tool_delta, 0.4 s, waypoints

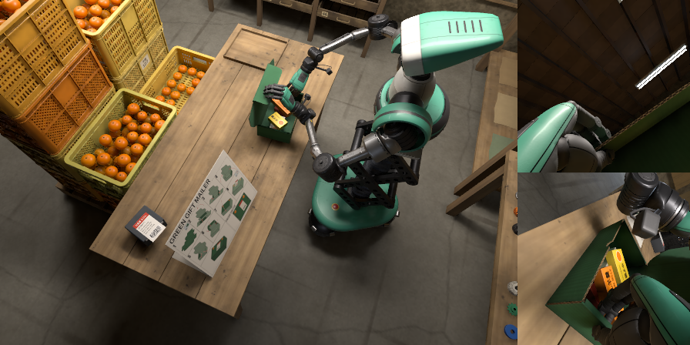R 186 1336 1138, -34 92 17, -34 5 -94, 4, tips 15 36 123, 22 54 124, 5 55 125, -12 55 122, -27 53 110. L 49 1173 1017, -94 8 32, 7 100 -4, 0, tips 15 -40 124, 23 -53 125, 4 -53 125, -12 -52 121, -26 -49 108. Base. Camera 1409, 1 89 46, 100 -1 0

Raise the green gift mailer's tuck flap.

R501500502500501500496t504531485i498485493m500491496r501495498l500500500 L502503442494500499500t504469484i497516493m501510495r501505498l499500500 B500500500
